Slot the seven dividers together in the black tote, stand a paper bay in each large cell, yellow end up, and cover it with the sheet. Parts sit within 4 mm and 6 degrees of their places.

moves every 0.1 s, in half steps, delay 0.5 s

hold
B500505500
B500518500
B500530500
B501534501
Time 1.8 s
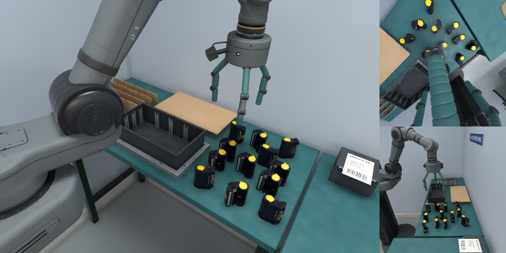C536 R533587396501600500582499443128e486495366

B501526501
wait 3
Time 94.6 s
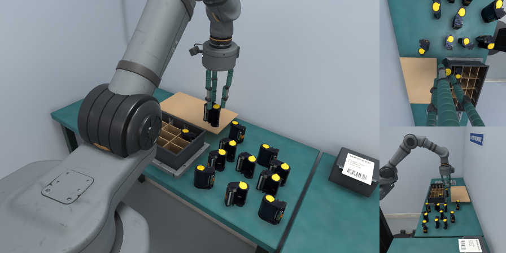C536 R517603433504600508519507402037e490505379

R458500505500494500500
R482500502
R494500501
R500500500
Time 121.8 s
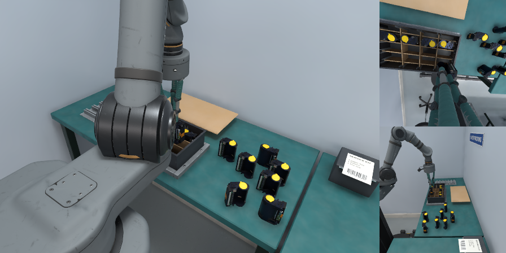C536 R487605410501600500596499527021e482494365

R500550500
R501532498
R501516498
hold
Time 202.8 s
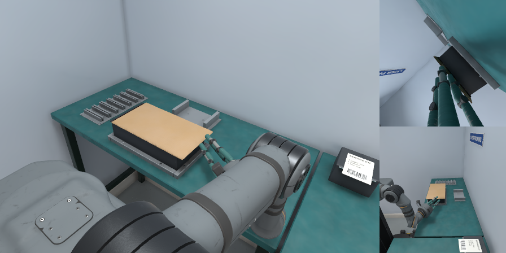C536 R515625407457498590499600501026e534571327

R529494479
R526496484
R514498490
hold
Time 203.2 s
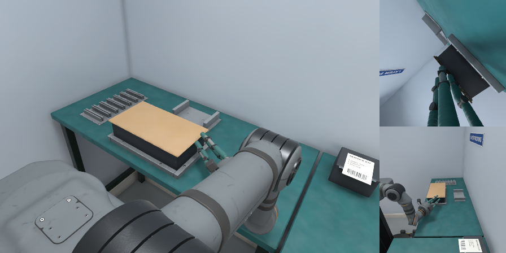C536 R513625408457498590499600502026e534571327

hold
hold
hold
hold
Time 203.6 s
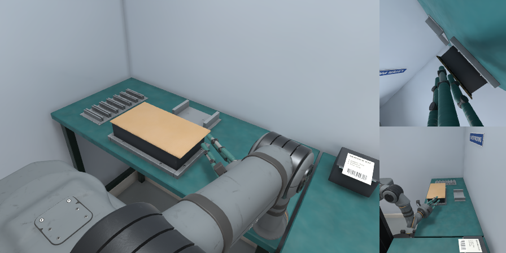C536 R518624404458498591499600501026e537570324

hold
R485504512
R472508520
R468506522
R477502516
R489500509
R499500502
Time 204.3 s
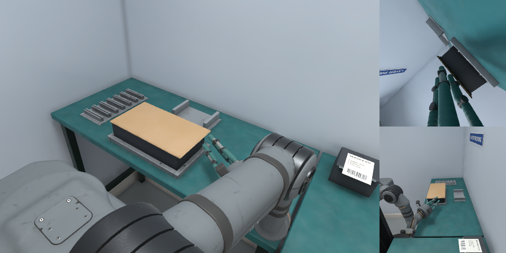C536 R518624404458498591499600502026e537571324

R513498492
R525496481
R529494479
R527494482
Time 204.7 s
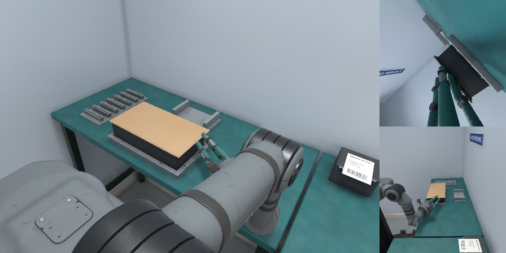C536 R513625408458498591499600502026e533571328

R514498490
hold
hold
hold
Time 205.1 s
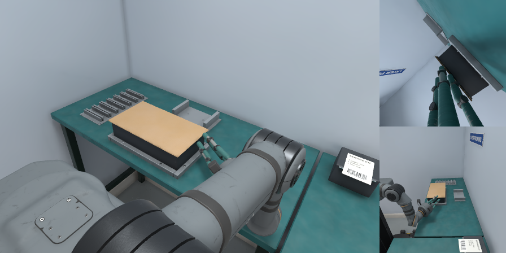C536 R516625406458498591499600502026e536571325

hold
hold
hold
R509488494500500500540
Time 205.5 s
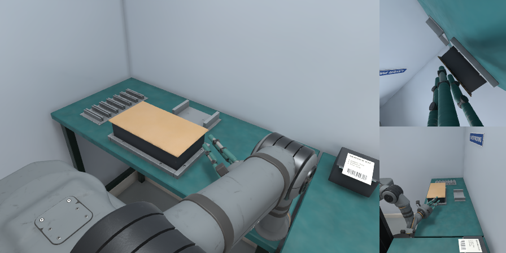C536 R518624404458498591499600502026e537570324

R518474488500500500540
R527458482500500500540
R528454480500500500537
R526460484e506466473
R515474488
R507488493
hold
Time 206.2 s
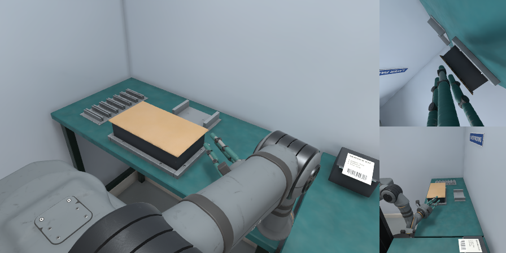C536 R521621402458498591499600501037e539566321

R502500501
hold
hold
hold
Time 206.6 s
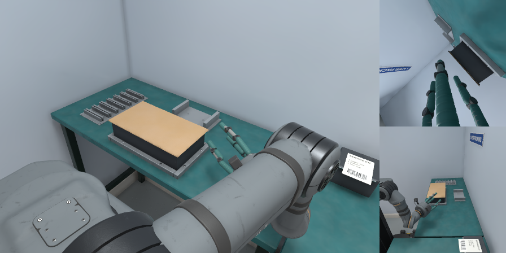C536 R525613399458499591499600501070e540560317

hold
hold
hold
hold
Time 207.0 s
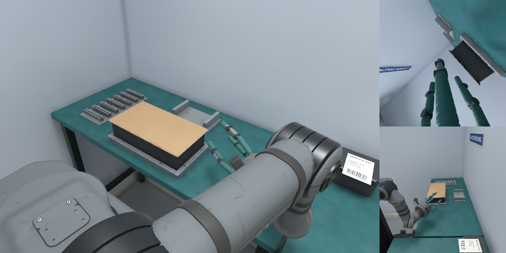C536 R526613399458498591499600501070e540561317

hold
hold
hold
hold
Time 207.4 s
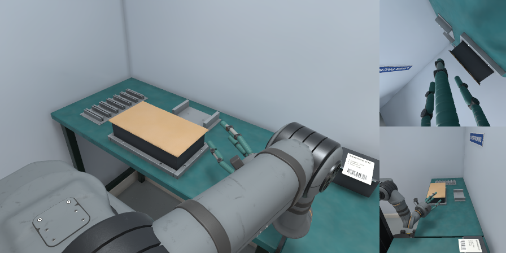C536 R526613399458498591499600501070e540561317

hold
hold
hold
hold
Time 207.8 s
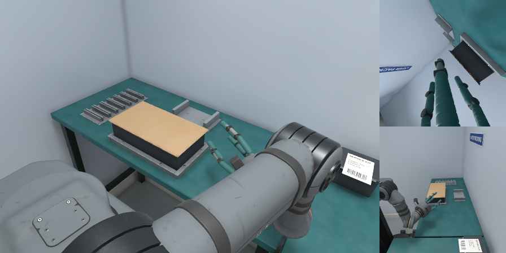C536 R526613399458498591499600501070e540561317

done
